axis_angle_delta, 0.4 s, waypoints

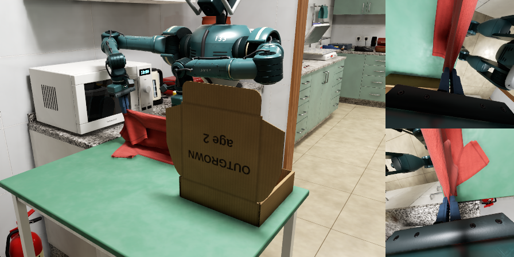R 333 -275 157, -14 -1 -99, 99 1 -14, 4. L 330 60 158, -14 0 -99, -99 0 14, 4. Base. Camera 1254 770 528, -76 -57 -32, -60 80 0

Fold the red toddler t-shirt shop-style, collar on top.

right position: 0.0 0.0 -0.7; rotation: 0.14 0.99 0.00 0.5; gripper: 0.3
left position: 0.0 0.0 -0.7; rotation: 0.18 0.98 -0.02 0.3; gripper: 0.2
base: 0.0 0.0 0.0
